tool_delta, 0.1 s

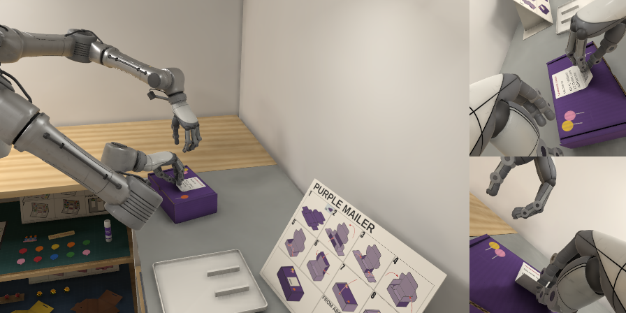R -171 711 1326, 42 88 23, 76 -48 45, 0, tips 17 44 133, 24 56 135, 6 56 135, -11 50 131. L -167 657 1486, -13 99 9, -71 -16 68, 40, tips 14 -23 134, 25 -78 135, 7 -79 135, -11 -79 131. Base. Camera 817, 1 43 91, 100 -3 0

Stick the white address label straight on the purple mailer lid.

R500500501501500500500t495511496i499494498m499497499r500500500 L523458511496501514500t500499499i500501500m500500500r500499500 B500500500
